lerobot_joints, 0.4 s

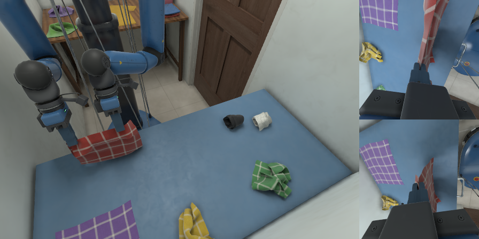R joints -12 -15 136 -3 -99 98, 394 -162 931, 39 3 -92, -92 -4 -39, 3. L joints -45 -1 124 -17 -107 -49, 387 -7 932, 38 2 -93, -92 -5 -38, 2. Torso joints 699. Base. Camera 786 62 1444, -57 22 -79, 33 94 2
{"right_j1.pos": -11.9, "right_j2.pos": -14.9, "right_j3.pos": 136.4, "right_j4.pos": -3.2, "right_j5.pos": -98.9, "right_j6.pos": 98.0, "right_grip.pos": 3, "left_j1.pos": -45.5, "left_j2.pos": -1.1, "left_j3.pos": 123.6, "left_j4.pos": -17.2, "left_j5.pos": -106.6, "left_j6.pos": -48.6, "left_grip.pos": 2, "t1.pos": 699.4, "forward.pos": 0.0, "left.pos": 0.0, "turn_left.pos": 0.0}

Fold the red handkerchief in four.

{"right_j1.pos": -13.6, "right_j2.pos": -19.5, "right_j3.pos": 142.6, "right_j4.pos": -3.8, "right_j5.pos": -102.9, "right_j6.pos": 99.2, "right_grip.pos": 6, "left_j1.pos": -50.3, "left_j2.pos": -3.1, "left_j3.pos": 128.5, "left_j4.pos": -17.2, "left_j5.pos": -112.3, "left_j6.pos": -45.0, "left_grip.pos": 6, "t1.pos": 699.4, "forward.pos": 0.0, "left.pos": 0.0, "turn_left.pos": 0.0}
